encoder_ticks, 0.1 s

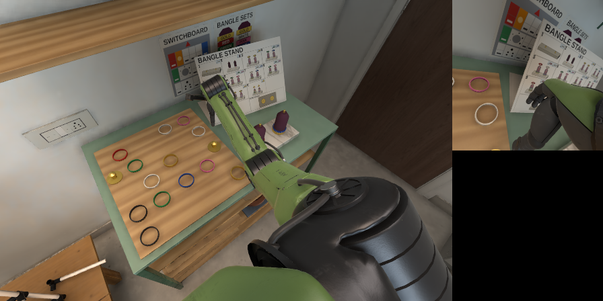R joints 34 21 75 -80 34, 632 -372 124, -1 5 -100, 76 -65 -4, 74, tips 15 2 124, 21 91 126, 4 92 126, -12 92 122. Torso joints 740. Base. Head -37 53. Camera 109 -44 707, 48 -36 -80, -60 -80 0
2431,2282,2901,1140,2432,74,15,2,124,21,91,126,4,92,126,-12,92,122,740,0,0,2048,1632,2652

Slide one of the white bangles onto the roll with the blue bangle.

2462,2240,2805,1247,2336,74,15,2,124,21,92,126,4,92,126,-12,92,122,740,0,0,2048,1632,2652
